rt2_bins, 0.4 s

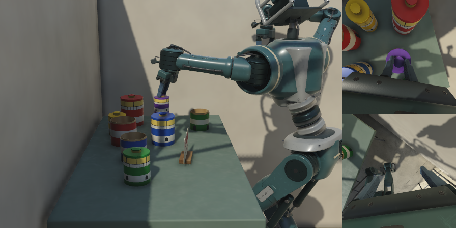R 340 -340 335, 0 0 -100, 0 -100 0, 110. L 576 169 173, 34 6 -94, 18 -98 0, 26. Base. Camera -741 1547 602, 65 -71 -27, -74 -67 0

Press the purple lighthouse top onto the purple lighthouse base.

0 128 128 128 128 128 128 0 128 128 120 128 128 128 147 128 128 128
